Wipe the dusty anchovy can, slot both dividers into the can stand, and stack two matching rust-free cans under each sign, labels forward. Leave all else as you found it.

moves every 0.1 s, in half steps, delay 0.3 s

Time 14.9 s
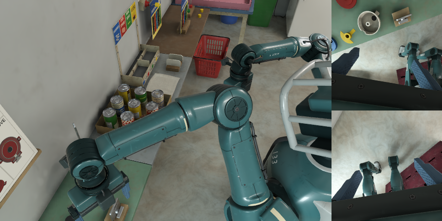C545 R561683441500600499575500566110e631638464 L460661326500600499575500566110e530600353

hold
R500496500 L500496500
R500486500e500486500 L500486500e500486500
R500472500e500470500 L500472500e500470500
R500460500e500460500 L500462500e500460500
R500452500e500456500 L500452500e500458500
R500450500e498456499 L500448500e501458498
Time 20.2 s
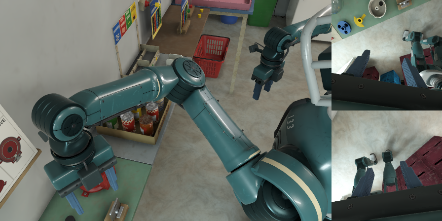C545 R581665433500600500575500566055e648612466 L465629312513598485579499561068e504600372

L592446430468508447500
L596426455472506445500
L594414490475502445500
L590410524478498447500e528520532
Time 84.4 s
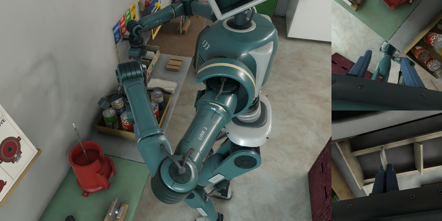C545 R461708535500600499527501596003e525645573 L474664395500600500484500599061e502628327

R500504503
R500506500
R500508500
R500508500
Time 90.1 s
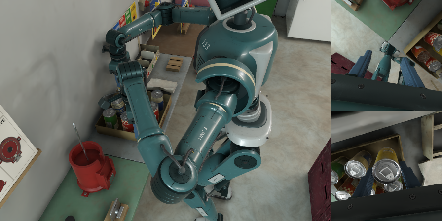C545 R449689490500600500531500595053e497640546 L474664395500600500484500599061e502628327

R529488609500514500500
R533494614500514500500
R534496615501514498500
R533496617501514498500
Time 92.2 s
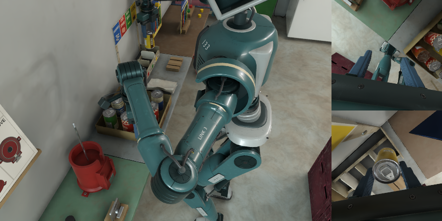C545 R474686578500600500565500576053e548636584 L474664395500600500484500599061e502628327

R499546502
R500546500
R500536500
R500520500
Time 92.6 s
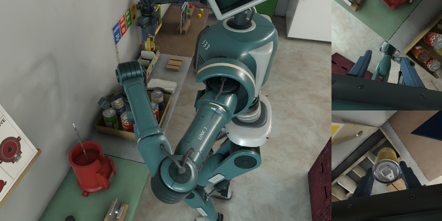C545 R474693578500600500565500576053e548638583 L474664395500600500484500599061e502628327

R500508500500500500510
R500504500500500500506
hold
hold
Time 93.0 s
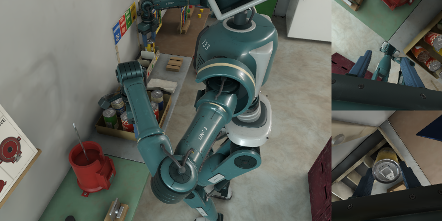C545 R474700578500600500565500576053e548639583 L474664395500600500484500599061e502628327

hold
hold
R501484498e499488502
R500466497
R499452489
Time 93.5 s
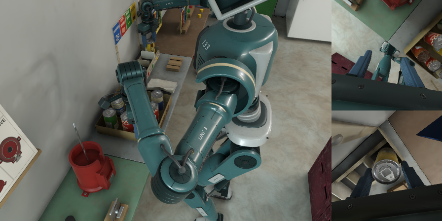C545 R474700578500600500565500576059e548640583 L474664395500600500484500599061e502628327

R499452472
R498466438500504500500
R494484407500506500503
R491498387500506500500
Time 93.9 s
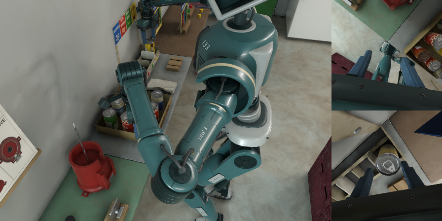C545 R474691575500600500566500576059e548636584 L474664395500600500484500599061e502628327

R492502383498506499500
R492504380498506499500
R492502380500506500500
R493502378500506500500e432504470
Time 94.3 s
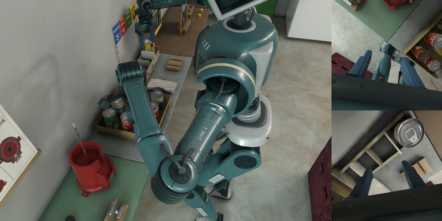C545 R472689552500600500569500572062e541638581 L474664395500600500484500599061e502628327

R492502380497506500503
R490502379497506500500
R492504380500506500500
R493504378500506500500
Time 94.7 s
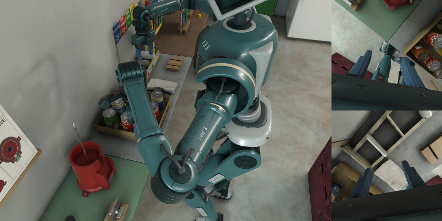C545 R470690525500600500572500569065e526640575 L474664395500600500484500599061e502628327

R494502381500506500503
R492502393500506500500
R494502407497504500500
R496500431497504500500
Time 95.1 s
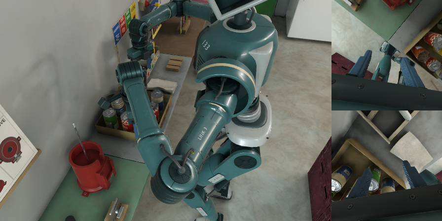C545 R469691499500600501575500566068e509642561 L474664395500600500484500599061e502628327

R497500455
R500500477
hold
hold
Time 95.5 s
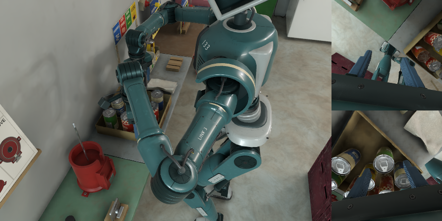C545 R468691483500600500577500563068e500643550 L474664395500600500484500599061e502628327

hold
hold
R497514500
R496528499
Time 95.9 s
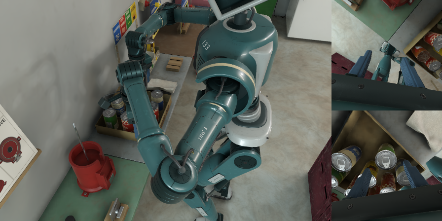C545 R468691482500600500577500563068e500643549 L474664395500600500484500599061e502628327

R496542499
R497550500
R500544500
R500532500500500500474
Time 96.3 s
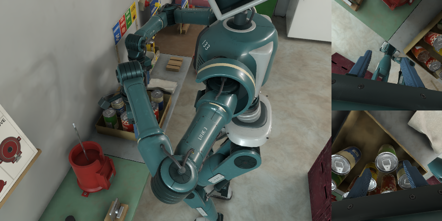C545 R467696482500600500577500563068e500646549 L474664395500600500484500599061e502628327

R498518499
hold
R500500500
hold
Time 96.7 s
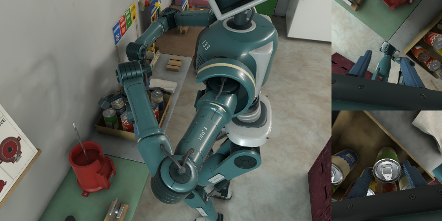C545 R467704482500600500577500563057e501650548 L474664395500600500484500599061e502628327

hold
R500496500
R500482500500498500500
R500462500500496500500
R501440506500492500500
R501426511500488500500
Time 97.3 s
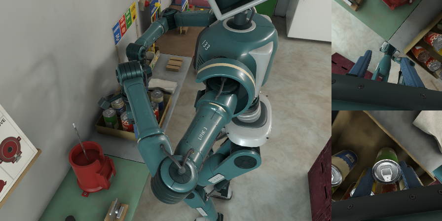C545 R467703482500600500577500564053e501649548 L474664395500600500484500599061e502628327

R500432526502486501500
R502448547502482501500
R501470580500478500500
R503488606500476500500
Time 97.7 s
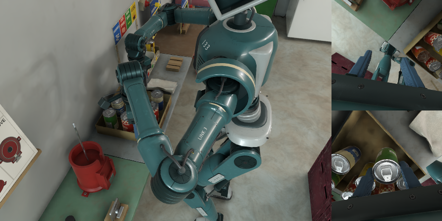C545 R467690484500600500572500569053e501642551 L474664395500600500484500599061e502628327

R504498622500474500500
R503502626501472498500
R502502628501472498500
R502502628500472500500
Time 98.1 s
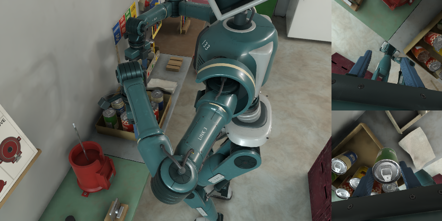C545 R468684503499600500559501580053e513639566 L474664395500600500484500599061e502628327

R503502626502472501500
R503502626502472501500
R504502619503474500500
R503502606503476500500
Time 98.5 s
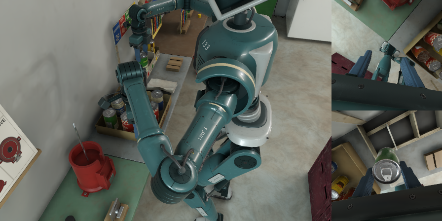C545 R468685531500600499541501591053e530638577 L474664395500600500484500599061e502628327

R503500578500482500500
R502500550500488500500
R500500523
hold
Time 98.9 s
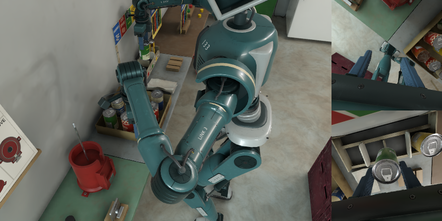C545 R469686556500600500523500597053e540637581 L474664395500600500484500599061e502628327

hold
hold
hold
hold
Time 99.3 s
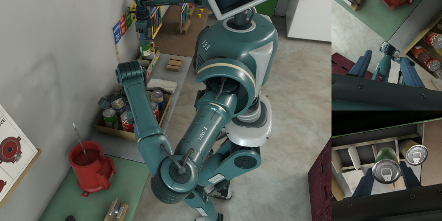C545 R469686561500600500520500598053e541636582 L474664395500600500484500599061e502628327

R498498499
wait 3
R499514502
R499530502500498500500
R500542500
R500546500
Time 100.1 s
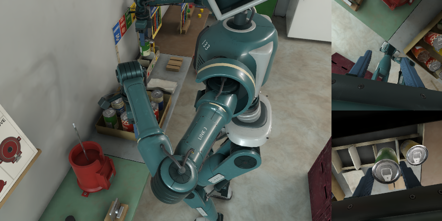C545 R469687561500600500520500598053e541637582 L474664395500600500484500599061e502628327

R500544500
R500536500
R500520500
R500508500500500500510
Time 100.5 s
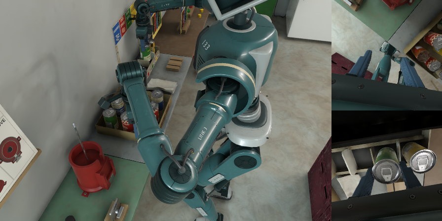C545 R469697561500600500519500598053e541640581 L474664395500600500484500599061e502628327

R500502500500500500506
hold
hold
hold
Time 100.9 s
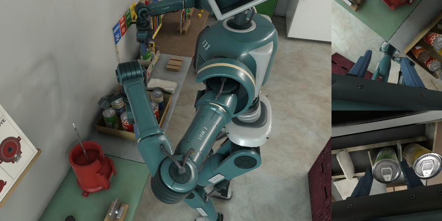C545 R469700561500600500519500598063e541641581 L474664395500600500484500599061e502628327

hold
R516500495500498500500
R534500489500494500500
R549498472500490500500e539486512
R554496450500486500503
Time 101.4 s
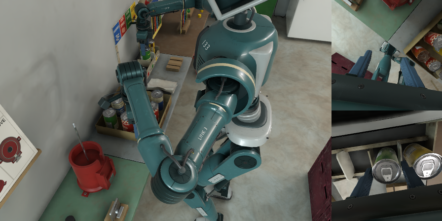C545 R470700560500600500518500598059e542641581 L474664395500600500484500599061e502628327

R538494418500484500500
R518492392500482500500
R505490380500480500500
R500488379498480499500
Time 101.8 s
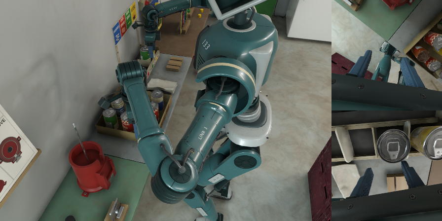C545 R480699549499600500508500600062e547639583 L474664395500600500484500599061e502628327

R500488379498482499500
R502488377500480500500
R503490376500480500503
R501490374498480499500e406506435
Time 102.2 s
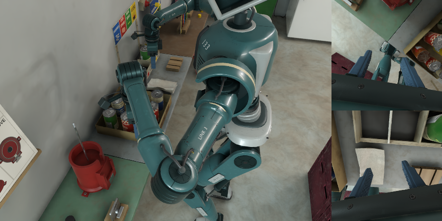C545 R481697523499600500494500600062e532643577 L474664395500600500484500599061e502628327

R500488376498480499500
R500488379500482500500
R503488376500482500500
R502490377500480500503
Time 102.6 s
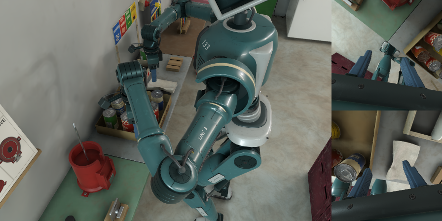C545 R481694495500600500478500598065e512644563 L474664395500600500484500599061e502628327

R500490389500482500500
R500490402499484502500
R501492427497488500500
R501496453498494499500
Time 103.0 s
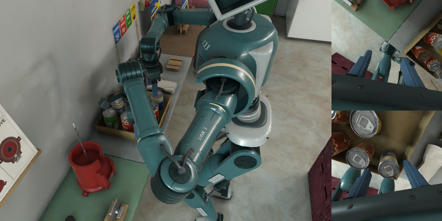C545 R481692469500600501465499594068e496645541 L474664395500600500484500599061e502628327

R502498478500498500500
hold
R500500500
hold
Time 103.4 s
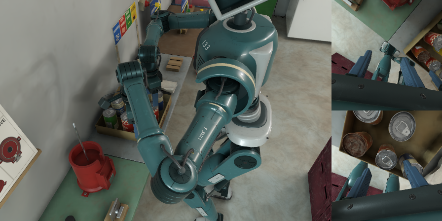C545 R481691457500600500459500591068e491644530 L474664395500600500484500599061e502628327

hold
hold
hold
R500500503
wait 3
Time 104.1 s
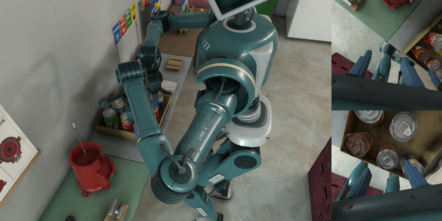C545 R481691457500600500459500591068e491644531 L474664395500600500484500599061e502628327

R497514500
R497530500
R497542500
R497548500
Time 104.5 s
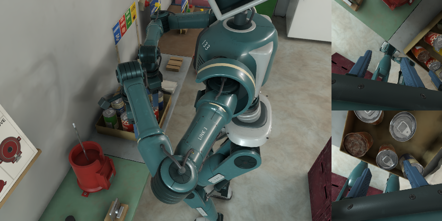C545 R481692457500600500459500591068e491644531 L474664395500600500484500599061e502628327

R497544500
R497534500499500502474
R500518500
hold
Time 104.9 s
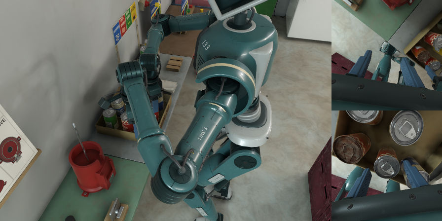C545 R481702458500600500459500591068e493649531 L474664395500600500484500599061e502628327

hold
R500496500
R500482500500502500500
R500464500500506500500
